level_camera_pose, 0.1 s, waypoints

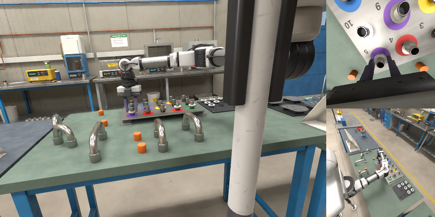R -176 252 860, -1 100 -1, 100 0 -5, 35. Base. Camera 313, -2 29 96, 100 6 0
R456563465499600499600500495035 B500500500

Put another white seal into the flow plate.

R456563465499600500600501495025
